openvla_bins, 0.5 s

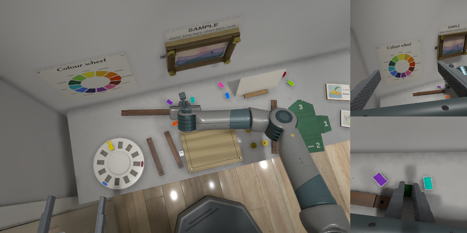R 40 -59 1229, -2 -30 96, 100 -4 1, 18. L -261 224 696, 2 -90 44, 100 0 -6, 128. Base. Camera 2000, 0 -24 -97

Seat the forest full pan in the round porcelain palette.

92 144 84 128 117 85 26 128 128 128 128 128 128 255 128 128 128
